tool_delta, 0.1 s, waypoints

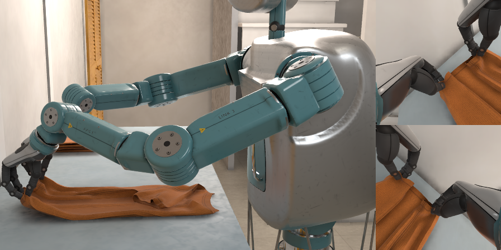R -387 403 1204, -1 99 -14, -98 -4 -22, 0, tips 16 39 125, 21 52 126, 5 50 126. L -378 402 1074, -3 99 14, 100 4 -6, 0, tips 16 -40 123, 20 -54 124, 4 -54 124. Base. Camera 1247, 0 22 98, 100 -1 0

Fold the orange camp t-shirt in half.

R505484472502500500500t501517494i499489496m499495497 L507516472499500500501t501492497i500507497m500501500 B500500500
